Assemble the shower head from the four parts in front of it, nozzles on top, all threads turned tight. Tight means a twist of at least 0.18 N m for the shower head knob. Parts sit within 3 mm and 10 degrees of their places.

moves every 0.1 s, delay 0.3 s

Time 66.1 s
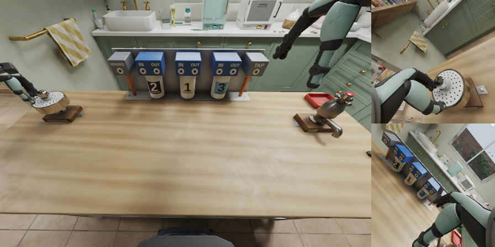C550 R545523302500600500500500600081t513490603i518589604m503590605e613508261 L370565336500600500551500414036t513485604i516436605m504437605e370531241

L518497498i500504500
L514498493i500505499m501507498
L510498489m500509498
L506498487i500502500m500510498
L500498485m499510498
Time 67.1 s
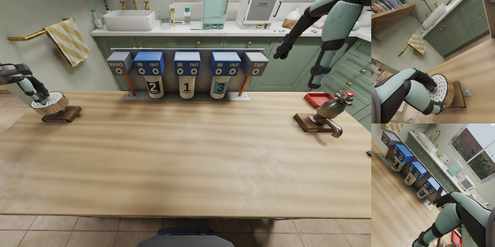C550 R545523302500600500499500600081t513490603i518589604m503590605e612508261 L377565332499600501550501413034t513485604i518436606m504442603e369530240

L487500504m500495501
L491500508i499494500
L495500511i500492500
L500500513i500489501
L507500514i501488501
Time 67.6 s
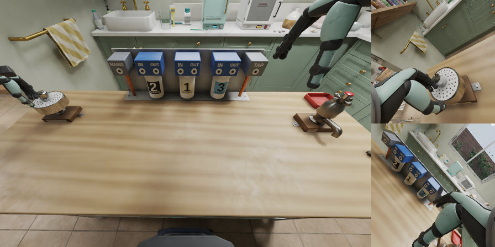C550 R545523302500600500499500600081t513490603i518589604m503590605e612508261 L371565332500600500550500414032t513485604i517443605m503438605e369529238

L515499514i501491501
L520497510
L520496505i502502500
L518497499i501505500m501503500
L514498493i500506500m502507499
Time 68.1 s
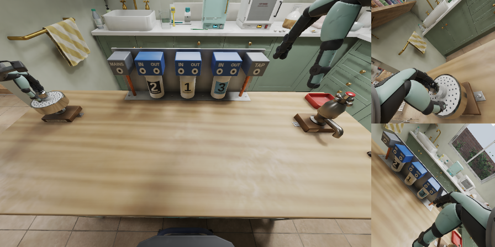C550 R545523302500600499500501600081t513490603i518589604m503590605e612508260 L374566339500600500551500414041t513485604i517430605m502433605e371534246

L510498489m501509499
L506498486m500511498
L500498485i500501500m499512498
L493498485
L486499485m499505499
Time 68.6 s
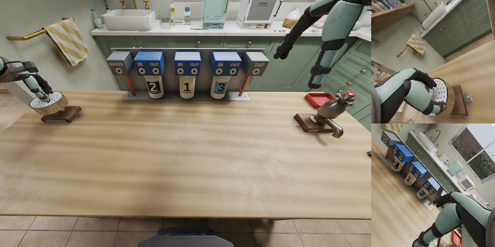C550 R545523302500600499500501600081t513490603i518589604m503590605e612508260 L380566336500600500550500413038t513485604i517436605m505433606e370533244

L481501487
L480503493m499499501
L483501499m499496501
L487500504m499495501
L491500508i500494501
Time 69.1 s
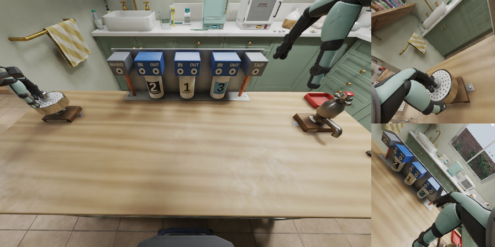C550 R545523302500600500499500600081t513490603i518589604m503590605e612508261 L374566331500600501550501413032t513485604i518440605m504442604e369529237

L495500510i500492501m500497501
L500500513i501490501
L508499514i502490500m500499500
L515498513i502494500
L520497510i502499500
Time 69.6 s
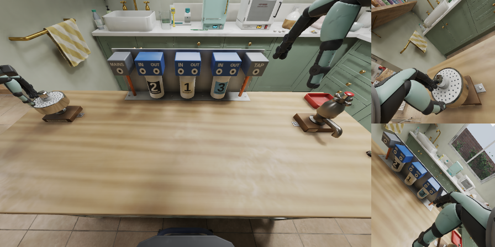C550 R545523302500600500500500600081t513490603i518589604m503590605e612508261 L369566335500600500551500414036t513485604i516437605m503437605e370532242

L519497505i501503500
L514497502i500505500
Lm501507499
Li499503500m501508499
Lm501509498
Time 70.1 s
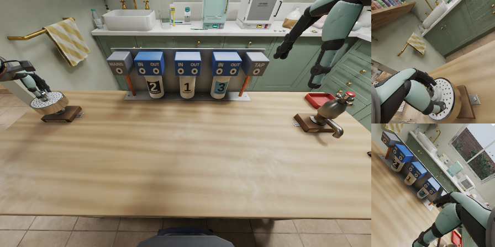C550 R545523302500600500500500600081t513490603i518589604m503590605e612508260 L376566339500600500551500414041t513485604i519432605m503430606e371535246

Lm501510498
Lm500510498
L503498496m500510498
L505498495m499510498
L506497494m499511498
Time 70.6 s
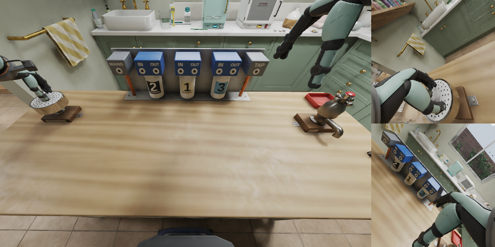C550 R545523302500600500500500600081t513490603i518589604m503590605e612508260 L377566340500600500550500414038t513485604i518436605m504433606e371535247

L505497493m499511497
L503498493m499511497
L502498492
L502498492m499506499
L501498493m499502500
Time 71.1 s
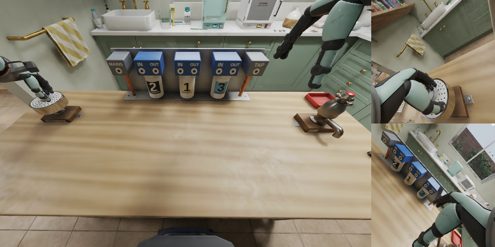C550 R545523302500600500500500600081t513490603i518589604m503590605e612508260 L379566338500600500550500413036t513485604i518436605m504439605e370534246

L500499493m499499500
L499499493m499497501
L498500493m499496501
L496500493m499496501
L495500493m498496501
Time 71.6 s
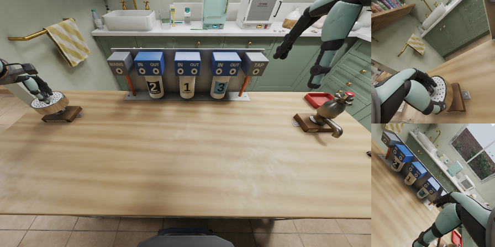C550 R545523302500600500500500600081t513490603i518589604m503590605e612508261 L380566335500600500550501413033t513485604i518436605m504442604e370533243

L493500494m498495501
L493500495m498494501
L493501496m498493502
L493502497m499493502
L493502497m499492502
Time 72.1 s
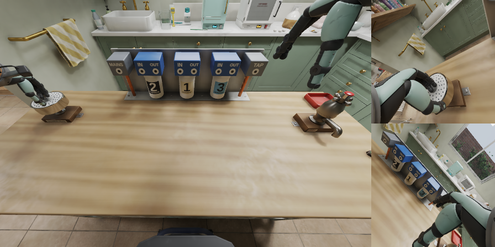C550 R545523302500600500499500600081t513490603i518589604m503590605e612508261 L378566333499600501550501413034t513485604i518436605m503441604e369531241

L493502496
L493502497m500493501
L493502497
L493501498i500499500
L493500498
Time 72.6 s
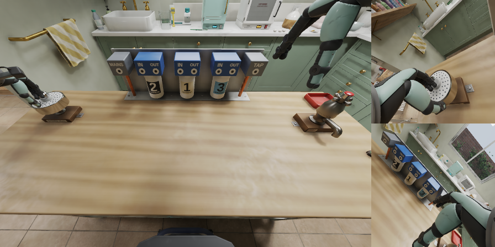C550 R545523302500600500500500600081t513490603i518589604m503590605e612508261 L375566331499600501550501414036t513485604i518437605m502435605e369529238

L493500498i500496501m501503500
L493500499i500495501m501504500
L493500501i500494501
L494500502i500493500
L495500503i500492500
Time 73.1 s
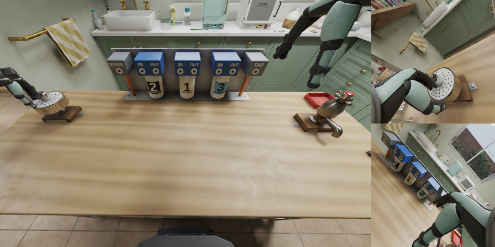C550 R545523302500600500500500600081t513490603i518589604m503590605e612508261 L373566331500600500550500414035t513485604i518440605m503434606e369528237

L496500505i500491500
L497500505i501490501
L499500506i501489501
L500499506
L501498506
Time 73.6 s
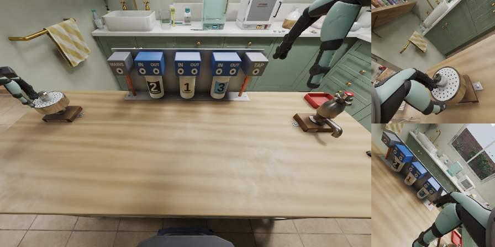C550 R545523302500600500500500600081t513490603i518589604m503590605e612508261 L370566332500600500551500414036t513485604i517438605m504436606e369530239

L503498505i502498500
L504498504i502501500
L503497504i501503500
L504497504i501505500
L506498503i500506500
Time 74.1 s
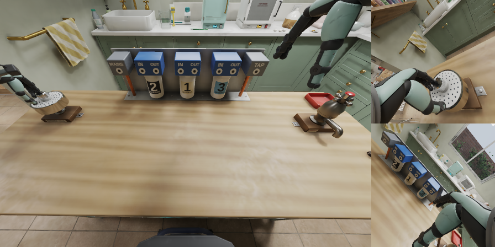C550 R545523302500600500500500600081t513490603i518589604m503590605e612508261 L370566335500600500551500414040t513485604i518429605m504436606e370532241

L506498502i500507500
L506498502i500507500
L506498501i500508500
L507498501i500508500m500501499
L508498501i499508499
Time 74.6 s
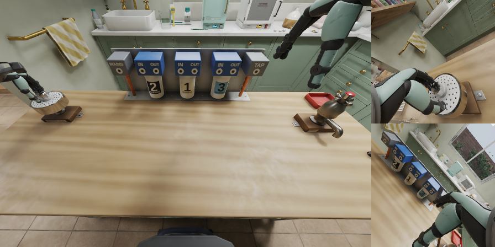C550 R545523302500600500500500600081t513490603i518589604m503590605e612508261 L372566338500600500551500414039t513485604i518432606m504436606e370534244

L508498501i499508499m500503499
L508498500i499507499e502500504
L508498499m501506499
L508497499m501507499
L506498500m501509498
